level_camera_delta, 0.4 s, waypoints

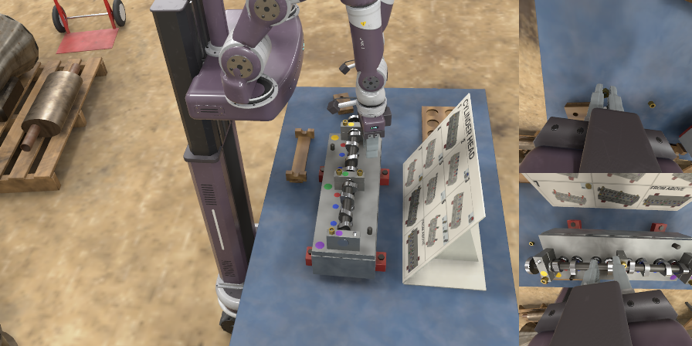R 162 974 1060, 0 100 0, 4 0 -100, 27. L 228 1143 1477, 1 100 -1, -11 -1 -99, 12. Base. Camera 1196, -8 69 72, 99 12 0

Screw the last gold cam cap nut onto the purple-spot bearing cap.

R553554644500523500501 L469427613500447501488 B500500500
